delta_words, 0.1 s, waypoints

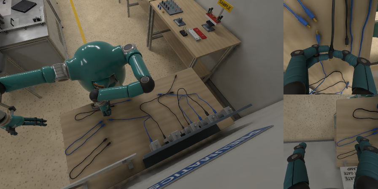R -604 719 167, 0 100 0, 92 0 40, 126, tips 0 -75 146, 12 74 147, -12 74 147. L -222 894 340, 13 99 0, -2 0 100, 7, tips 0 13 129, 12 -11 130, -12 -12 130. Base. Camera 974, 2 88 47, 100 -2 0

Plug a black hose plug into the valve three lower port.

R right 0 L left 46 up 81 near 12 cw 37 tipright 1 close 7t500488493i500511494m500509494 B500500500
